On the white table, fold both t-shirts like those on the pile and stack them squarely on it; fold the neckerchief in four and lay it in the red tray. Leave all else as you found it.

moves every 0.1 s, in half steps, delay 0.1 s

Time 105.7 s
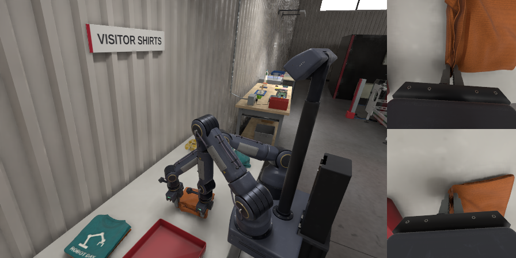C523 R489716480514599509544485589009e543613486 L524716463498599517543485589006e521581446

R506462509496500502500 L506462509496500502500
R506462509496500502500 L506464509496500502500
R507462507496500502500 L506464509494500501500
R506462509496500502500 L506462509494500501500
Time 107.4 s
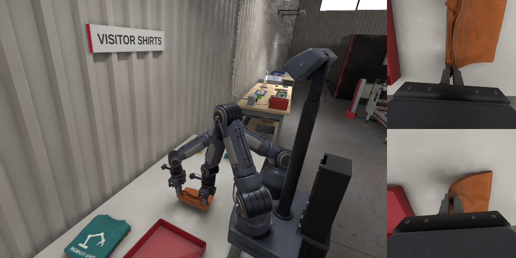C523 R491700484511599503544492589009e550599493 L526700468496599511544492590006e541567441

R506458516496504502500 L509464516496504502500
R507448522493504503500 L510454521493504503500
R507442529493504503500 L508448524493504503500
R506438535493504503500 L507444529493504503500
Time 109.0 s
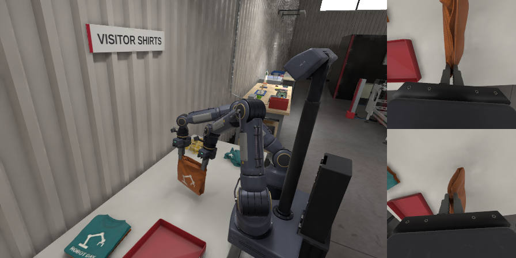C523 R490662519496599485568514572009e567583516 L521663495484599496566514573006e559561439

R487470563493516507500 L467470543494518508500
R485474567493518507500 L462472547493518507500
R483478568494518506500 L461474548494518506500
R482480567494516506500 L459476547494518506500
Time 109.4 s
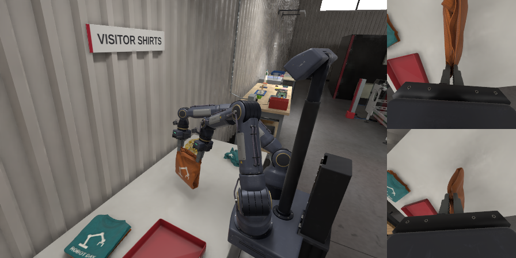C523 R486656534489598481575520563009e567587522 L513657505479598494575520563006e557565445

R481482564496516507500 L458478544496516507500
R485486555497514505500 L465484539497514505500
R488490547498512503500 L469488532498512503500
R491494535498508503500 L475490524498508503500
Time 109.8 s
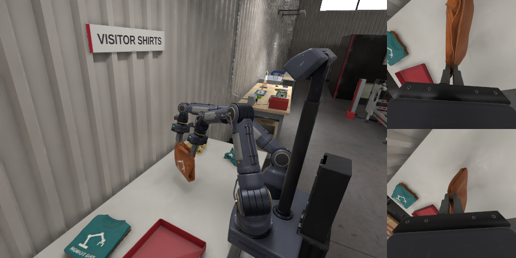C523 R483653546484597479580525554009e564594527 L505654514475597493580525554006e553570452

R494496523498506503500 L483494515498506503500
R498496511 L493496507
R501498503
hold
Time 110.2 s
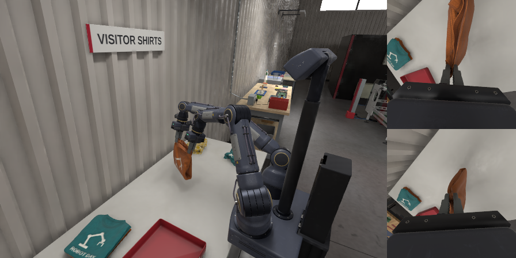C523 R482653550482596479581527552008e563597528 L502653517473596493581526552006e552572454

hold
hold
L501498496
R501498496
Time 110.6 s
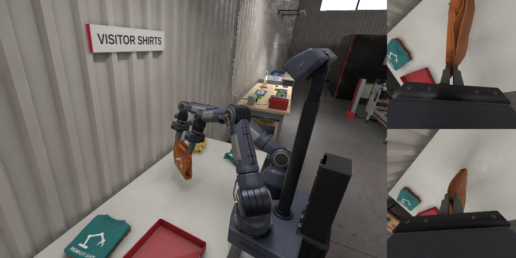C523 R481653550482596479581526552008e563597528 L502653517473596493581526552006e552571454

R499498494 L501498496
L501498496
hold
hold
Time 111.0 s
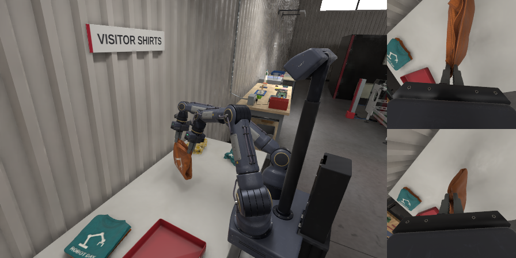C523 R481653550482596479581526552009e563598528 L502653516473596493581526552006e552571454

hold
B502502504
B505506514
B510513526
B515519539
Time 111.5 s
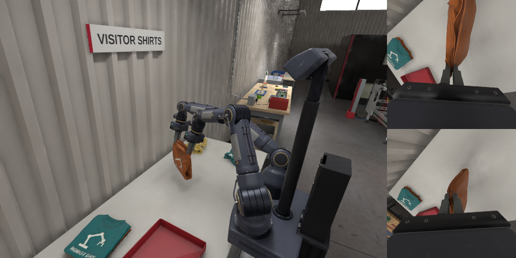C523 R477653546482596478580527554009e556598526 L499653513473596492580526554006e548571451

B519525551
B522528559
B525533568
B527536573
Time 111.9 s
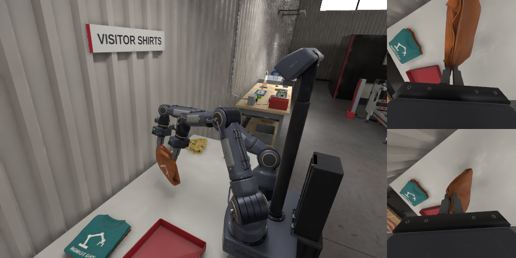C523 R448653519486596476571526566009e527598510 L474653490475596488570526566006e532571435

B528539578
B528538577
B527538577
B526536574
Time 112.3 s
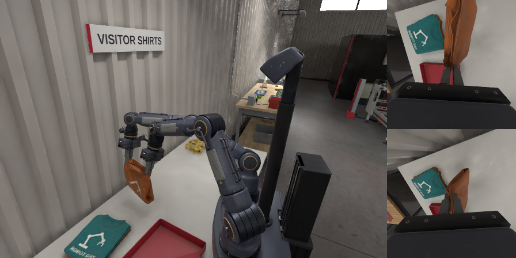C523 R414653473492596474554526580008e494597483 L447653451478596483554526580006e516571410

B525533569
B523529561
B519525551
B515520541
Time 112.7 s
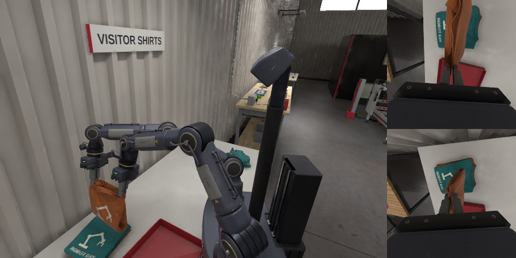C523 R395653429498596473537526589008e472597456 L431653414482596479537526589006e507571388

B511514529
B506508517
hold
hold
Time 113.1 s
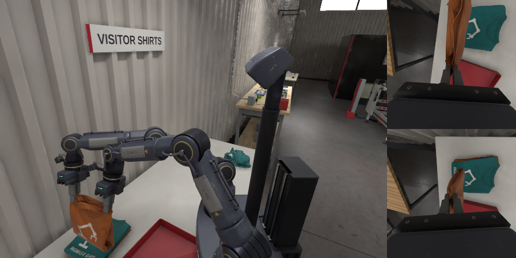C523 R390653410500596473530526592008e467597446 L427653398484596478530526592006e506571381

hold
hold
hold
hold
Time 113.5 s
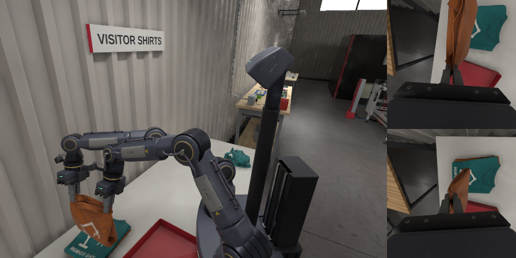C523 R390653411499596472531527591008e467598446 L427653399484596478530526592006e505571381

hold
hold
hold
hold
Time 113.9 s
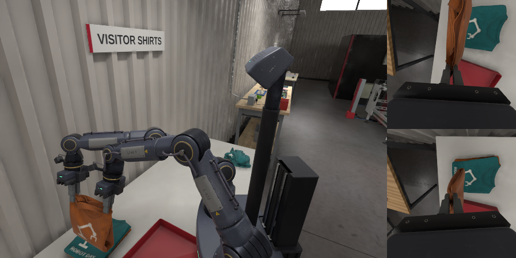C523 R390653411499596472531527591008e467597446 L427653399484596478530526592006e505571381

hold
hold
hold
hold
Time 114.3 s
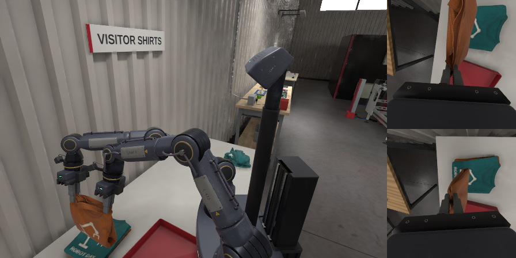C523 R390653411499596472531527591008e467597446 L427653399484596478530526592006e505571381

hold
hold
hold
hold
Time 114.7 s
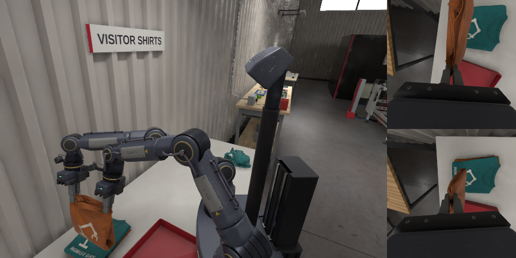C523 R390653411499596472531527591008e467597446 L427653399484596478530526592006e505571381

hold
hold
hold
hold
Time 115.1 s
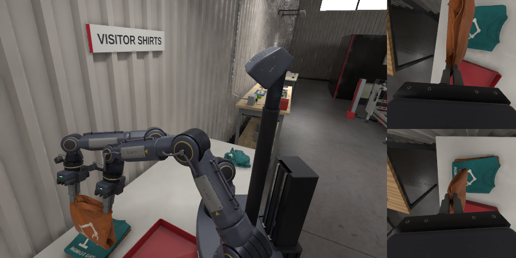C523 R390653411499596472531527591008e467597446 L427653399484596478530526592006e505571381

hold
B503500500
B511498500
B522496500
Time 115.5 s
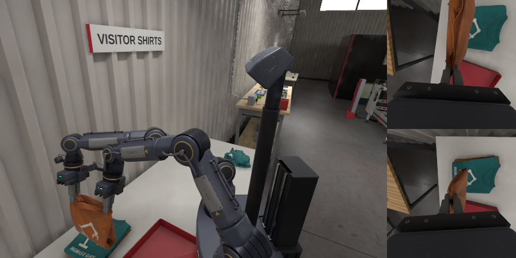C523 R389653411499596472531527591008e465598446 L427653399483596478530526592006e503571382

B526495501
B519496501
hold
hold
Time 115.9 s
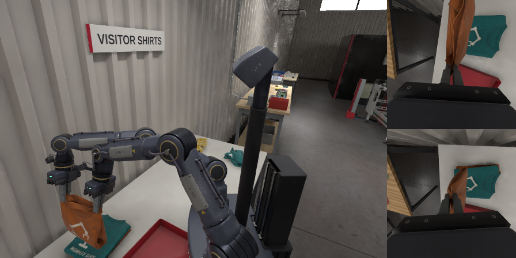C523 R379654412500596472531526591008e457597447 L416654400484596478530526592006e496571382

hold
hold
hold
hold
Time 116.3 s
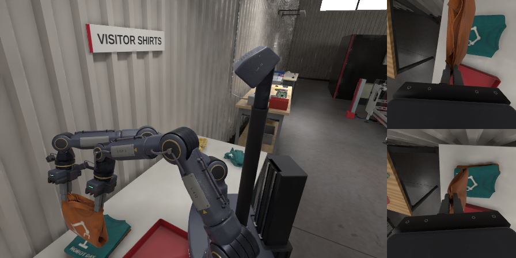C523 R381653412499596472530526591008e457598447 L418653400484596478530526592006e496571382

hold
hold
R503500495 L502500497
R501502491 L500502493
